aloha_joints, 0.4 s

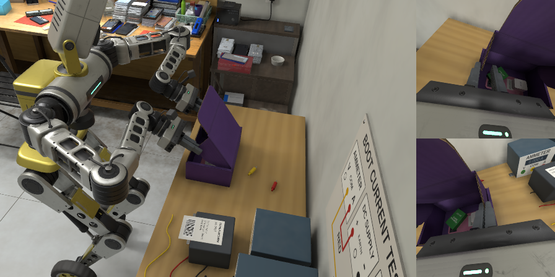R joints 87 32 -91 131 -154 99 97, 472 -85 130, 88 -4 -48, -6 -100 -2, 2. L joints 94 41 -97 134 -152 91 99, 474 117 130, 87 1 -49, 3 -100 3, 24. Torso joints 292. Base. Camera 620 -899 878, -11 76 -65, 98 19 5
[1.639, 0.709, -1.698, 2.337, -2.651, 1.587, 1.725, 0.22, 1.522, 0.567, -1.583, 2.281, -2.690, 1.733, 1.689, 0.02, 0.292, 0.000, 0.000, 0.000]

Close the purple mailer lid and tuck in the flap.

[1.653, 0.711, -1.678, 2.377, -2.621, 1.625, 1.730, 0.22, 1.520, 0.572, -1.579, 2.283, -2.682, 1.729, 1.690, 0.00, 0.292, 0.000, 0.000, 0.000]
